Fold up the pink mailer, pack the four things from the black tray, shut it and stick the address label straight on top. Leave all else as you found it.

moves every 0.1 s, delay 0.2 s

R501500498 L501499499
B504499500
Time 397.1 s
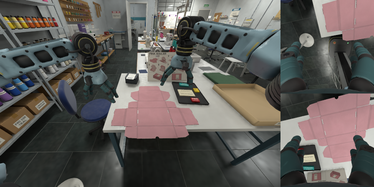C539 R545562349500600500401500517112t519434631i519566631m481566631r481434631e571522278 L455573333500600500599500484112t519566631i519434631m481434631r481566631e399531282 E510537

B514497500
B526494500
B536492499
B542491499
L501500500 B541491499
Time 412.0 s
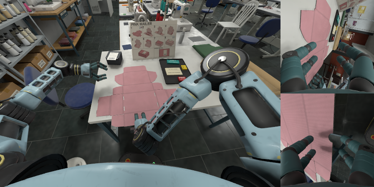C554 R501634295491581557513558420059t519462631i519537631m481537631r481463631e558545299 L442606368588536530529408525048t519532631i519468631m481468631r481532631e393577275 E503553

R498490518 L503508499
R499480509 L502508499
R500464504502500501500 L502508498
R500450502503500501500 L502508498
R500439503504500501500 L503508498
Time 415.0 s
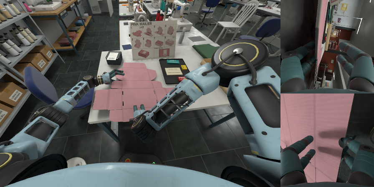C554 R500629304491581558512559420060t519462631i519538631m481538631r481462631e561540298 L468620372594511532505401516050t519533631i519467631m481467631r481533631e411593281 E503553

R505475474490500498500
R503465488485500497500 Lm500501500
R501465508481500497500
R500472524479500497500
R499482538479500498500
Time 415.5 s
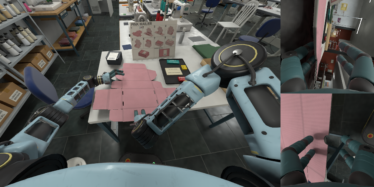C554 R502627296493586550514551415060t519462631i519538631m481538631r481462631e563539298 L468620373594510532505401516050t519533631i519467631m481466631r481533631e412593281 E503553

R498490548479500498500
R498496554479500498500
R500501555480500498500m500499500
R502510549481500499500e491523506
R505519539483500499500 L501499498501500500500
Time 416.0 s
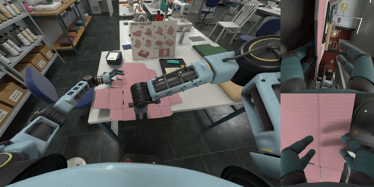C554 R501620311498598522515522404060t519462631i519538631m481539631r481462631e573537297 L468620373594510532505401516050t519533631i519467631m481467631r481533631e411593281 E503553

R504521524489500499500 L501498497505501502500
R503518511 L501498495510502503500
L501497495509502503500
R501505499
Lm500502500
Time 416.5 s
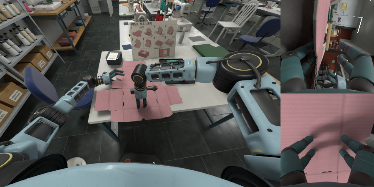C554 R501627325500600499515499401060t519462631i519538631m481538631r481463631e569547298 L468620372594511532507401512050t519533631i519467631m481467631r481533631e411594280 E503553

hold
Rr500498500
hold
R502503499 L501498498503501501500m500503499
R502507499 L502498496508502503500
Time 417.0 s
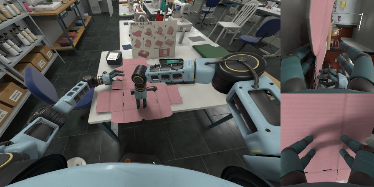C554 R501628326500600500515500401060t519462631i519538631m481538631r481463631e569547299 L468620371594510532509401507050t519533631i519467631m481466631r481533631e411594280 E503553

R501510499r500497501 L502498494513503504500m500504499
R501511498 L503497493515504505500
R502512498 L502496493516504505500
R502513498 L503496493516505505500m500507500
R502512498r500497501 L502496494513504504500
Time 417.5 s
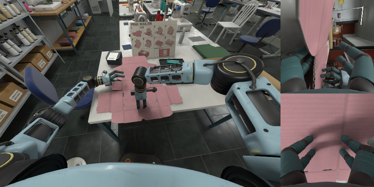C554 R501630326500600501515501401060t519462631i519538631m481538631r481463631e569548299 L469620370595510530513401492050t519533631i519467631m481464631r481533631e411594279 E503553

R502510499 Lm500510499
L501498498m500512499
Rr500497501 Lm500513499
Lm500514499
hold
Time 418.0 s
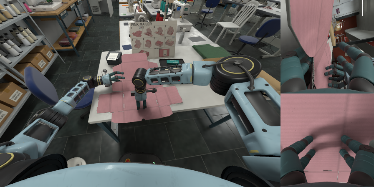C554 R501631327499600501516501401060t519462631i519538631m481538631r481462631e568549299 L469619369596510527517404477050t519533631i519466631m481462631r481533631e411595279 E503553

R502508498 Lm500514498
Rr500496501 Lm500514498
Rt500501501m500499500 Lm500514498
Lm500514498
hold
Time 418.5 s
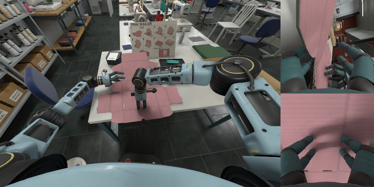C554 R501631327499600501516501401060t519462631i519538631m481538631r481462631e568550299 L469619369596510527517404477050t519533631i519466631m481465631r481533631e411595279 E503553

Lm500514497
hold
Rt500501500
hold
Ri500501501r500496500 Lt500501500i500499500m500511498r500501500
